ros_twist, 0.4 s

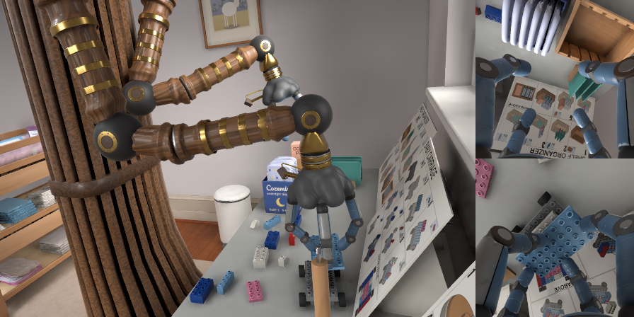R 625 -163 109, 5 2 -100, 97 22 5, 41, tips 0 -30 177, 63 -2 179, 0 31 179, -64 -1 179. L 463 286 257, 30 4 -95, -87 42 -26, 100, tips 0 60 179, 60 0 179, 0 -60 179, -60 0 179. Camera 752 -835 526, -40 87 -29, 92 38 -13

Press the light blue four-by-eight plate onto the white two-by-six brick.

right_twist: {linear: {x: 0.001, y: -0.034, z: -0.010}, angular: {x: -0.02, y: 0.10, z: 0.01}}
right_gripper: {position: 0.026}
right_thumb: {thumb_x: 0.000, thumb_y: 0.000, thumb_z: 0.000}
right_index: {index_x: 0.000, index_y: 0.000, index_z: 0.000}
right_middle: {middle_x: 0.000, middle_y: 0.000, middle_z: 0.000}
right_ring: {ring_x: 0.000, ring_y: 0.000, ring_z: 0.000}
left_twist: {linear: {x: 0.000, y: 0.000, z: 0.000}, angular: {x: 0.00, y: 0.00, z: 0.00}}
left_gripper: {position: 0.100}
left_thumb: {thumb_x: 0.000, thumb_y: 0.000, thumb_z: 0.000}
left_index: {index_x: 0.000, index_y: 0.000, index_z: 0.000}
left_middle: {middle_x: 0.000, middle_y: 0.000, middle_z: 0.000}
left_ring: {ring_x: 0.000, ring_y: 0.000, ring_z: 0.000}
